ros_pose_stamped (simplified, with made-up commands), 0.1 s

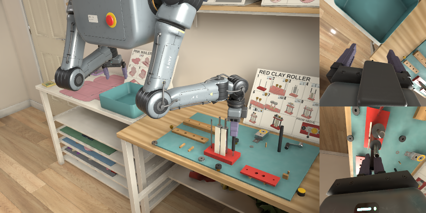R 253 -329 148, 0 1 -100, 94 35 0, 13. L 255 382 267, 23 12 -96, 49 -87 1, 94. Base. Camera -712 -811 783, 66 61 -43, 65 -76 -7
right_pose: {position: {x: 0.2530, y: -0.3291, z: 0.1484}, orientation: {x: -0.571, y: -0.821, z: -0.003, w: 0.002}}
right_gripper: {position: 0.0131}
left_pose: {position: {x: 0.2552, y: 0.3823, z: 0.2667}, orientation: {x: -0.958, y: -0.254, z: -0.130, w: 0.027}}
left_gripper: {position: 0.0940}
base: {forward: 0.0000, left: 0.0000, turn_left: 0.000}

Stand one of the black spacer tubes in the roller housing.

right_pose: {position: {x: 0.2529, y: -0.3290, z: 0.1284}, orientation: {x: -0.570, y: -0.822, z: -0.003, w: 0.000}}
right_gripper: {position: 0.0000}
base: {forward: 0.0000, left: 0.0001, turn_left: 0.000}
